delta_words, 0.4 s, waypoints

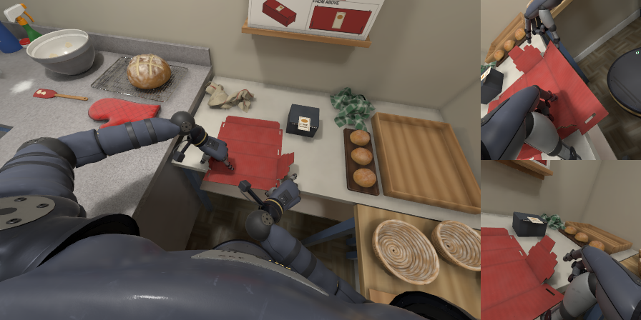R 144 598 251, 9 84 53, 83 -36 43, 67, tips 17 -7 123, 16 105 124, 6 43 74, -10 40 66, -21 39 60. L -91 620 344, -9 100 2, -98 -9 19, 73, tips 15 12 123, 15 -108 123, 6 -44 74, -10 -40 66, -21 -39 59. Base. Camera 636, 0 86 51, 100 0 0

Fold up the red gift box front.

R left 6 up 3 away 8 tipnear 1 tipleft 2 close 1t500501500i500500501m500500500r500500500l500500500 L left 2 down 4 near 2 ccw 1 tipleft 2 close 1t500501500i503499499m500500500r500500500l501500500 B500500500
